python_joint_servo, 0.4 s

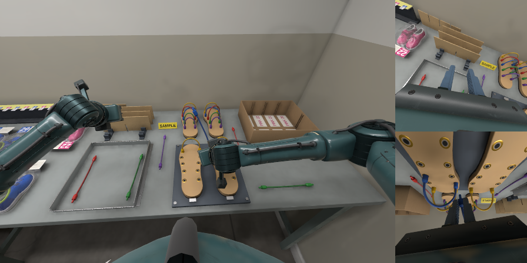R joints 76 34 -101 118 24 -78 81, 495 -84 106, 72 4 -69, -20 97 -15, 11. L joints 49 47 -44 112 26 -82 -125, 582 268 214, 76 12 -63, 17 -98 2, 30. Torso joints 444. Base. Camera 113 -6 539, 75 -5 -66, -7 -100 0
right.servo_j([1.328, 0.586, -1.755, 2.053, 0.418, -1.370, 1.417])
right.gripper.move(0.011)
left.servo_j([0.849, 0.816, -0.761, 1.954, 0.461, -1.431, -2.183])
left.gripper.move(0.030)
torso.move(0.444)
base.move(0.000, 0.000, 0.000)

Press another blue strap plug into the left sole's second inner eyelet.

right.servo_j([1.226, 0.518, -1.728, 1.918, 0.265, -1.229, 1.534])
right.gripper.move(0.000)
